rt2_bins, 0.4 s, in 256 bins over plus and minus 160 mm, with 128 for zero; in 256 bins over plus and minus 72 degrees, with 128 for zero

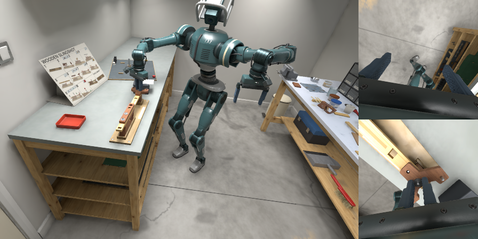R 561 -74 121, 1 1 -100, 21 -98 0, 18. L 353 535 268, -1 0 -100, 71 -71 -1, 110. Base. Camera 1158 855 690, -60 -55 -58, -73 68 10

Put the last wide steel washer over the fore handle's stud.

0 128 128 125 128 128 128 255 128 128 128 128 128 128 0 128 128 128
